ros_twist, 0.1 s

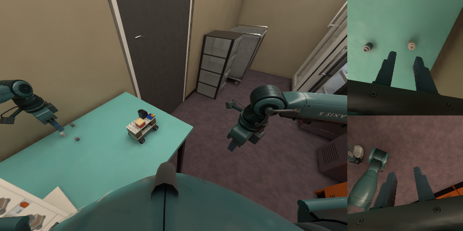R 320 -242 113, 0 -1 -100, 56 -83 1, 30. L 483 523 67, 0 0 -100, 59 80 0, 31. Base. Head -3 46. Camera 110 -4 498, 70 -4 -72, -5 -100 0

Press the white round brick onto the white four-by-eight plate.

right_twist: {linear: {x: 0.000, y: 0.000, z: 0.000}, angular: {x: 0.00, y: 0.00, z: 0.00}}
right_gripper: {position: 0.030}
left_twist: {linear: {x: 0.001, y: 0.024, z: -0.046}, angular: {x: 0.00, y: 0.00, z: 0.00}}
left_gripper: {position: 0.031}
cmd_vel: {linear: {x: 0.000, y: 0.000}, angular: {z: 0.00}}
head: {pan: 0.00, tilt: 0.00}
